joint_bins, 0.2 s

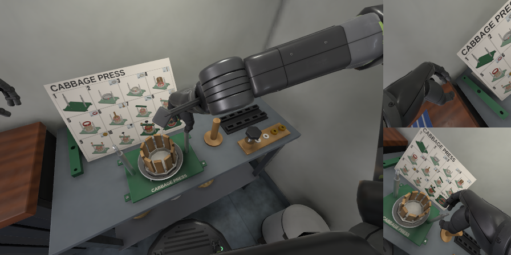R joints 120 34 -105 133 66 -66 84, 374 -32 236, 6 3 -100, 91 41 6, 33, tips 15 23 124, 23 71 125, 6 71 125, -10 40 66, -21 39 59. L joints 108 79 -93 100 79 -68 27, 491 448 257, 0 0 -100, -100 -7 0, 29, tips 15 -25 124, 23 -69 125, 6 -69 125, -10 -40 66, -21 -39 60. Torso joints 289. Base. Head -9 49. Camera 89 -10 574, 61 -11 -78, -16 -99 1

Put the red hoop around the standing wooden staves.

130 156 119 121 128 137 103 88 128 128 128 128 128 128 128 128 128 128 128 128 128 128 128 128 128 128 128 128 129 127 77 128 128 128 128 128 128 128 128 128 128 128 128 128 128 128 128 128 128 128 128 128
